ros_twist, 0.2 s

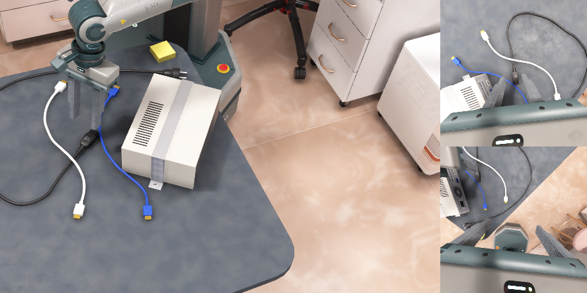R 623 48 269, 0 0 -100, 0 -100 0, 128. L 790 267 102, 17 1 -99, 4 -100 0, 46. Camera 1508 901 1254, -56 -23 -79, -50 86 10

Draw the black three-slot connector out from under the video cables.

right_twist: {linear: {x: 0.000, y: 0.000, z: 0.000}, angular: {x: 0.00, y: 0.00, z: 0.00}}
right_gripper: {position: 0.128}
left_twist: {linear: {x: 0.006, y: 0.000, z: -0.099}, angular: {x: 0.00, y: 0.00, z: 0.00}}
left_gripper: {position: 0.046}
